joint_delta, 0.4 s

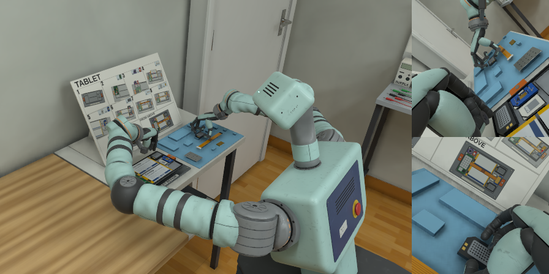R joints 61 74 -31 102 89 -69 65, 640 -268 0, 0 32 -95, 100 1 0, 20, tips 14 17 90, 14 61 92, 5 36 62. L joints 100 42 -66 67 -71 61 111, 659 -21 49, 3 -32 -95, -8 94 -32, 0, tips 18 -37 67, 15 -40 104, 5 -37 62. Torso joints 82. Base. Camera -104 866 814, 46 -73 -52, -81 -58 10

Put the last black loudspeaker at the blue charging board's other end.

R500500500500500500500492t500504500i501494500m500500500 L500500500499500500500500t500500500i500500500m500501500 B500500500
